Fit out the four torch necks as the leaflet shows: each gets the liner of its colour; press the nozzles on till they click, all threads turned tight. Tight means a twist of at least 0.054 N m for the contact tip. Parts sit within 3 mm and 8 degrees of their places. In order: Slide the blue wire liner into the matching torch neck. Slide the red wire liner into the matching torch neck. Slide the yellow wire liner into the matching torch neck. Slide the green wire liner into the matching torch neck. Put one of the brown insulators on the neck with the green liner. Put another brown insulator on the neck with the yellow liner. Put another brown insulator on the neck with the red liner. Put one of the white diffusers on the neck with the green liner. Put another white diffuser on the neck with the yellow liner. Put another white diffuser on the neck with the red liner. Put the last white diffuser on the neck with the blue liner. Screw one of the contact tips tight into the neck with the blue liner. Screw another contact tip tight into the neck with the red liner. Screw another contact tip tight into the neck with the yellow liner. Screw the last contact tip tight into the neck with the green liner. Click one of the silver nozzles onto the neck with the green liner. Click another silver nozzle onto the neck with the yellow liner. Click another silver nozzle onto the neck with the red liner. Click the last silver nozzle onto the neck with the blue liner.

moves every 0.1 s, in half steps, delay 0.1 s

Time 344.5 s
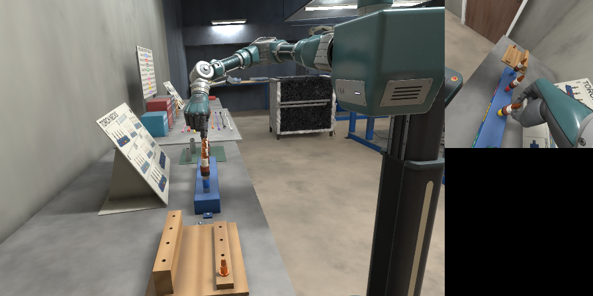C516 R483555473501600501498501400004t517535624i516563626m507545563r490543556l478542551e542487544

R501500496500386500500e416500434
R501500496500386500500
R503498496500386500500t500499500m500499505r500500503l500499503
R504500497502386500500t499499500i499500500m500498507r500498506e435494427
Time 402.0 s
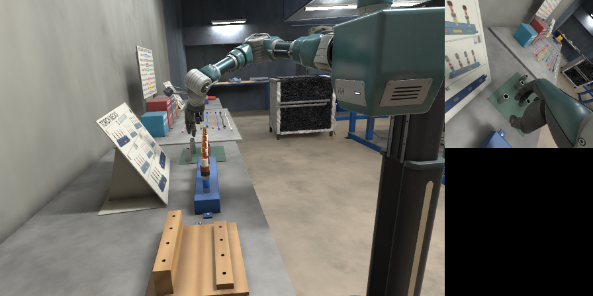C516 R467561516500600500462500592034t515522624i523571625m506572625r490540566l479539560e536484540

R487524522502416502500
R485522524500416502500
R485526524500416502500
R484530526500416502500
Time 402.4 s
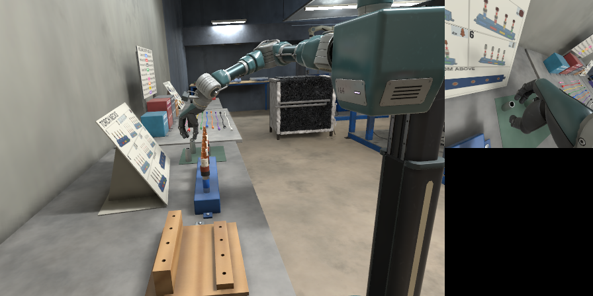C516 R463566521501600500417501556034t515522624i523571625m506571626r490540567l479539560e549489548

R484532526500422502500
R487530524500438502500
R490526517500454502500
R495520509498474502500
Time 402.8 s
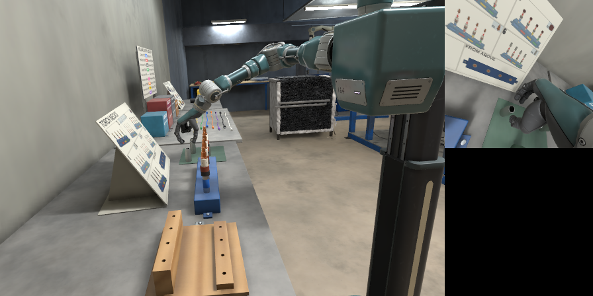C516 R460573526501600501400501509034t515522624i523571625m506571626r490540567l479539560e556492551

R500514502
hold
R502502498
hold
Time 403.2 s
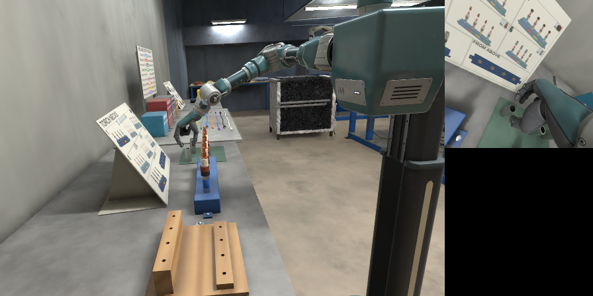C516 R460575526500600500400500502034t515522624i523571625m506571626r490540567l479539560e556493551

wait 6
R503510496
R504520497502500500500
R504528497
R503528496
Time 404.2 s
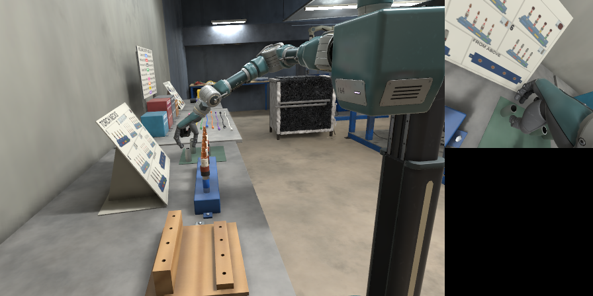C516 R460578526500600500400500502034t515522624i523571625m506571626r490540567l479539560e555493551

R503524496
R503516496
R502508498
hold
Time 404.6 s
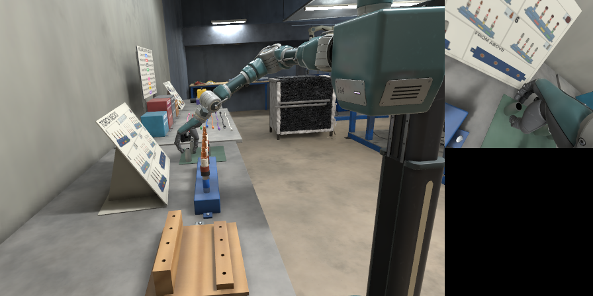C516 R460583526500600500400500502034t515522624i523571625m506571626r490540567l479539560e553494550

hold
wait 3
R503496496
hold
hold
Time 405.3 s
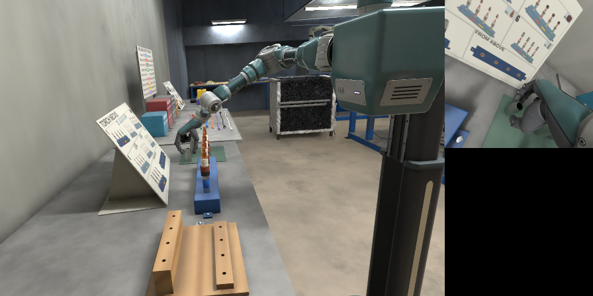C516 R460583526500600500400500502034t515522624i523571625m506571626r490540567l479539560e553494550

hold
Rt500502500i500498500m500496499
Rt500505500i500496500m500494499
Ri500496500m500495500
Rt500504500i500496500m500496500
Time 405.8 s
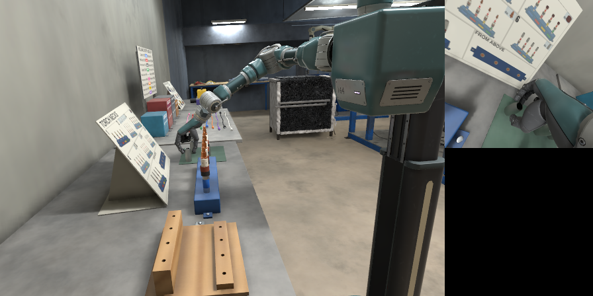C516 R460583526500600500400500502027t515525624i523568625m506567625r490540567l479539560e553494550

Rt500504500i500496500m500496500
Ri500496500m500495500
Rt500504500i500496500m500495500
Rt500499500i500496500m500501500
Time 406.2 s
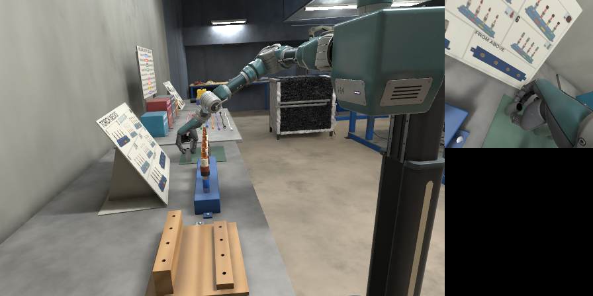C516 R460583526500600500400500502020t515529624i523564625m506563626r490540567l479539560e553494550

Rt500502499i500499500m500499499
Rt501508498i500498499m500496498r500500498l500500499
Rt501512497i499497498m500494498r500500497l500500497
Rt501509498i499497499m500495499r500500497
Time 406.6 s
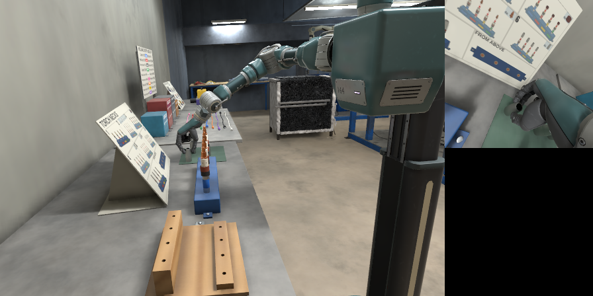C516 R460583526500600500400500502018t515530624i524563625m506562625r490540565l479539559e553494550

R502496498t500509498i499496499m500495498r500500497l501500497
R503484496m500494498r500500497
R505468495r500500497l500500498
R510442487r500500497l500500498
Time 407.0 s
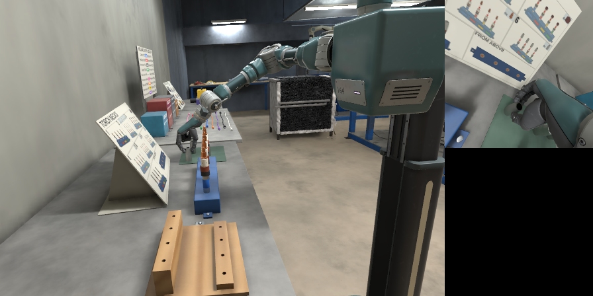C516 R460581526500600500400500502017t515530624i523563625m507562625r490540562l479540555e553494550

R517420478500498500500
R522398469500496500500t501510497r500501497l500501498
R527390463500494500500t501511497i500495499m499494498l500501498
R530386460500494500500t501512496i499494498m499493497
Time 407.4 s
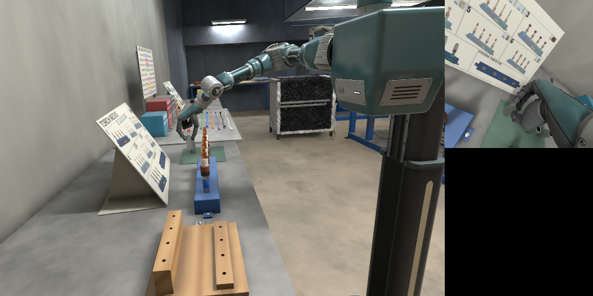C516 R463565522500600500400500500016t515531624i523562625m507561625r490540558l479540553e559493552

R532388456500494500500r500501499l500501499
R535392450500494498500t501513496i499493498m500492497l500501499
R540398445500494498500r499501499
R545416435500494498500
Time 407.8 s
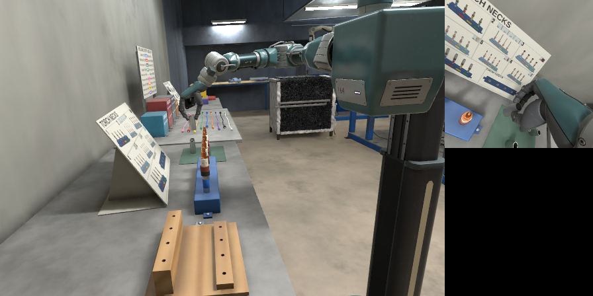C516 R469543513500600501400500496015t515531624i524562625m506561625r490541557l478541551e566492554

R550440430
R550472428500496500500r500502499
R548498432
R535516452
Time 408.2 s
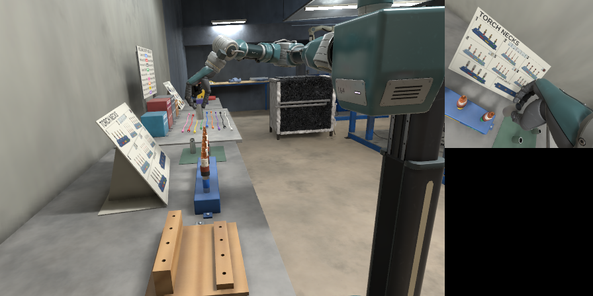C516 R478533500499600501400499493015t515531624i524561625m506561625r490543556l478542551e566491554

R520522474
R507518491
R503510496
hold
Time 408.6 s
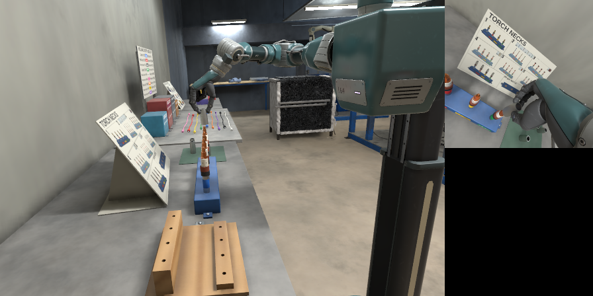C516 R481537495500600501400500493015t515531624i524561625m506561625r490543556l478542551e566491554

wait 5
R503500496502498502500
R504502497503498506500
R504504497503500508500
R504504499
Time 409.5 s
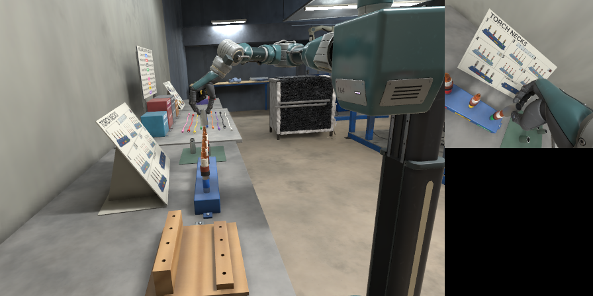C516 R481537495498600501400498492015t515531624i524561625m506561625r490543556l478542551e566491554

R502506498501500504500
R502510498
R503516496
R503520496
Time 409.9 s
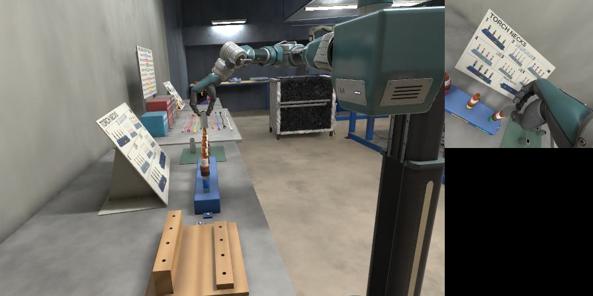C516 R481539495495600502400495492015t515531624i524561625m506561625r490543556l478542551e567492555

R502524498
R502522498500502500500
R502518498500516500500
R503512496500532500500
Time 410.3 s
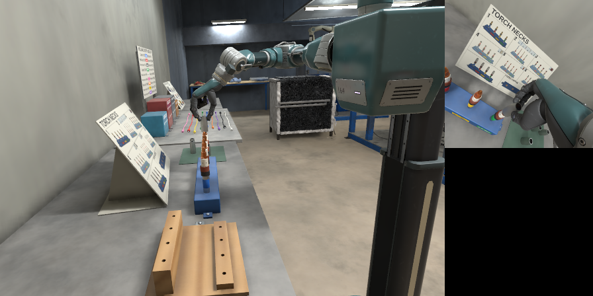C516 R481544495495600502400495493015t515531624i524561625m506561625r490543556l478542551e567493555

R503510496502540500500
R503508496502542500500e461486487
R503508496500542500500e458484484
R503506496500544498500e454484484
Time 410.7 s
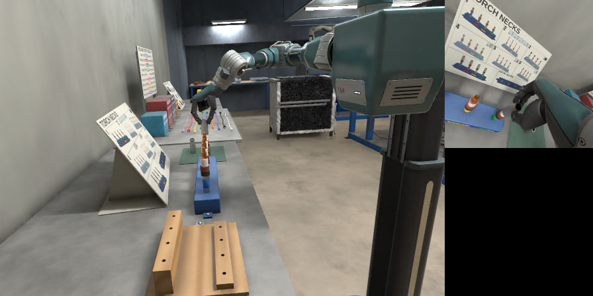C516 R481546495495600504402495517015t515531624i524561625m506561625r490543556l478542551e561491553

R502508498500542498500
R502510498500542498500
R502510498500542498500
R504512499502540498500t503513496m500492496
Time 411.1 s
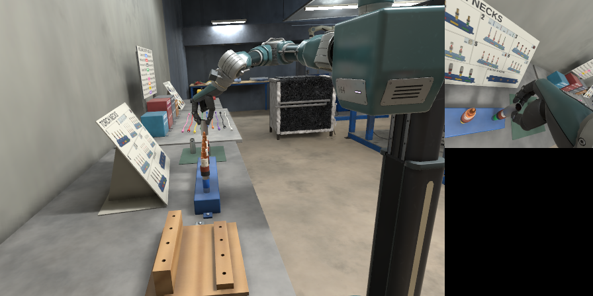C516 R481546495496600505411494545015t514531624i524561625m506561625r490543556l478542551e552488549

R502502498502526500500e472488484
hold
hold
hold
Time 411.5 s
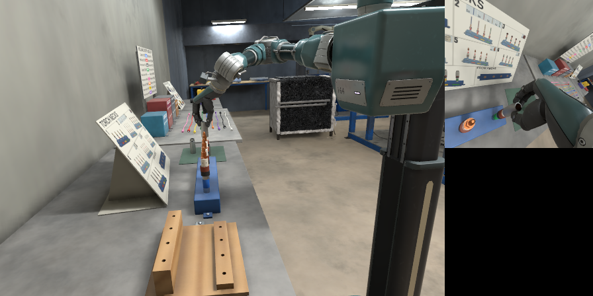C516 R481548495498600506421494561015t515531624i524561625m507561625r490543556l478542551e546486546

hold
hold
R503500496
hold
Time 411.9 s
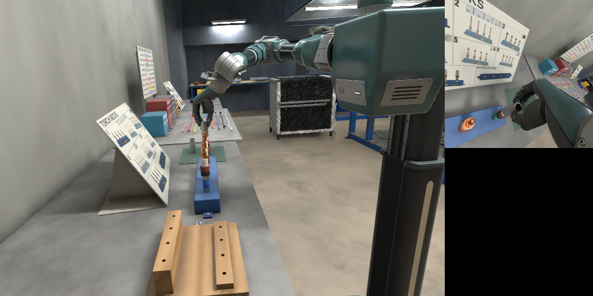C516 R481548495498600506421494561015t516531624i524561625m507560625r490543556l478542551e546486546

R503502496
hold
hold
hold
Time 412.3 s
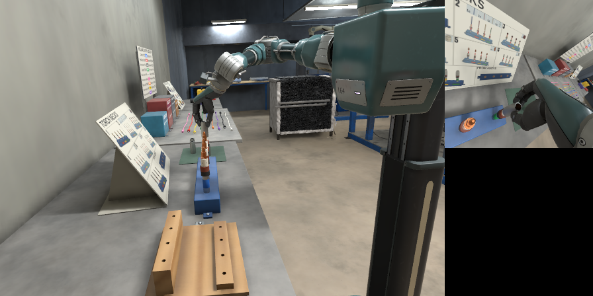C516 R481548495498600507421494561015t516531624i524561625m507560625r490543556l478542551e545486546

R502506498t502521493i498491497m499489495
R502510500t503527490i498487495m499486493
R502514500t503528489m499485493
R502516500
R502518498
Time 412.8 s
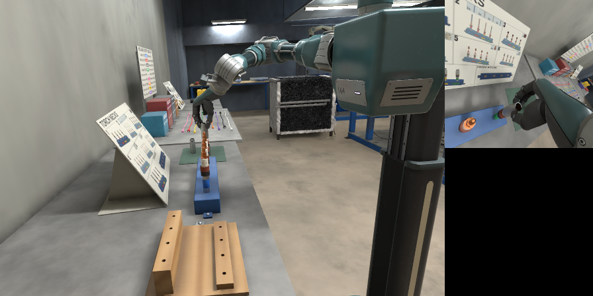C516 R481550495498600507421494561014t516532624i524561625m507561625r490543556l478542551e545487546

R504522499
R504524499
R504524499
R502518498
